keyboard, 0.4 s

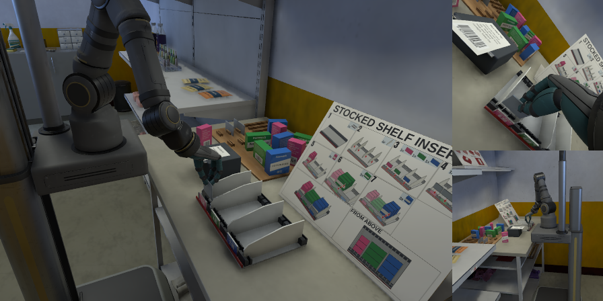R -36 410 660, 3 100 0, 90 -3 43, 0, tips 12 33 105, 18 44 106, 3 45 106. Base. Camera 495, 1 44 90, 100 -3 0

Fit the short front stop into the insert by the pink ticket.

> f10 s1 thumb 1 0 0
